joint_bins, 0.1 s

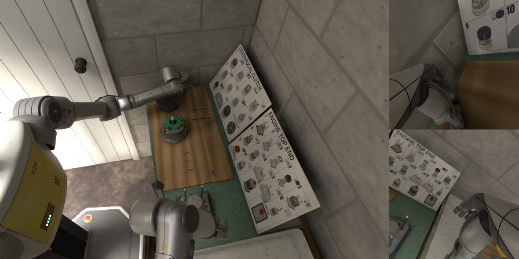R joints 78 53 -53 118 -118 96 -105, 553 -96 311, 0 0 -100, 100 0 0, 104, tips 9 -10 133, 25 112 135, 7 113 135, -11 113 131. L joints 12 40 13 77 9 -71 45, 548 733 16, 1 1 -100, -53 -85 -1, 7, tips 17 -34 122, 18 -68 124, 7 -47 80, -11 -44 71. Torso joints 732. Base. Camera 511 -262 1041, 6 57 -82, 100 -7 2

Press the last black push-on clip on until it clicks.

128 128 128 128 128 128 128 255 128 128 128 128 128 128 128 128 128 128 128 128 128 128 128 128 128 128 128 5 128 127 128 128 130 128 128 128 128 128 128 128 128 128 128 128
